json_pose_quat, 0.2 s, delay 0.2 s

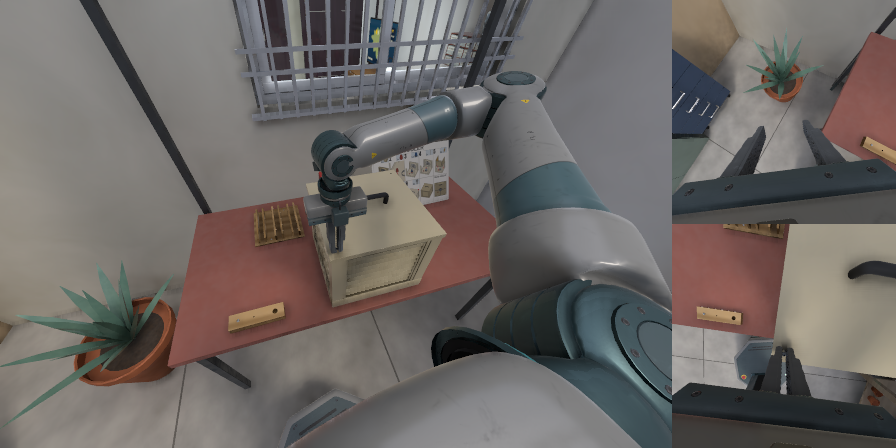R 443 -208 315, -1 -1 -100, -20 -98 1, 8. L 459 485 374, 38 17 -91, 42 -91 0, 69. Base. Camera 123 -37 777, 61 -33 -72, -47 -88 0
{"right": {"position": [0.443, -0.208, 0.315], "rotation": [0.004, 0.995, -0.103, -0.004], "gripper": 0.008}, "left": {"position": [0.459, 0.485, 0.374], "rotation": [0.045, -0.954, -0.210, -0.212], "gripper": 0.069}, "base": [0.000, 0.000, 0.000]}

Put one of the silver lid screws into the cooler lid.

{"right": {"position": [0.447, -0.210, 0.314], "rotation": [0.002, 0.995, -0.103, -0.002], "gripper": 0.000}, "left": {"position": [0.460, 0.485, 0.374]}}
